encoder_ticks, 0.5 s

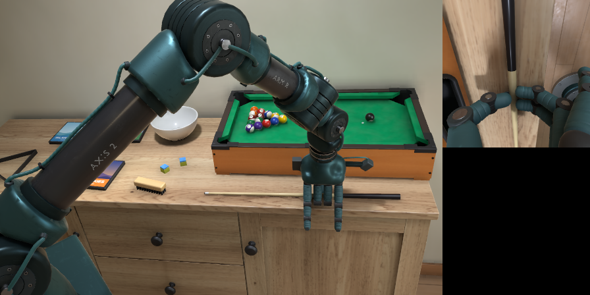R joints 4 53 88 -9 32 136, 690 -3 7, 12 12 -99, -70 -70 -17, 5, tips 0 -16 128, 35 91 138, 12 7 130, -12 7 130, -35 92 138. Camera 77 -590 727, 42 72 -55, 82 -57 -11
2094,2655,3053,1950,2408,3593,5,0,-16,128,35,91,138,12,7,130,-12,7,130,-35,92,138

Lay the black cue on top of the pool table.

2098,2586,3062,1943,2463,3594,0,0,-13,128,35,91,138,12,4,129,-12,5,130,-35,95,135
